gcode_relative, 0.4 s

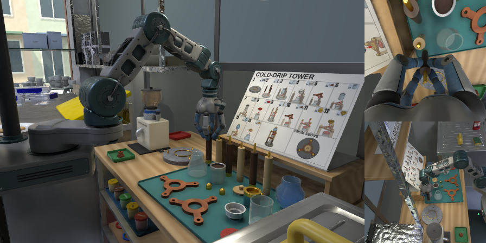R 623 -52 900, 0 0 -100, -63 78 0, 21, tips 0 -20 157, 19 0 157, 0 20 157, -20 0 157. Base. Camera 19 -871 1192, 49 84 -23, 86 -50 0

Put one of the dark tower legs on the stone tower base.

G91 G1 X-22.7 Y45.5 Z43.6 A0.0 B-0.2 C11.2 S6.0
M100 (ring) 0.8 0.0 -1.1
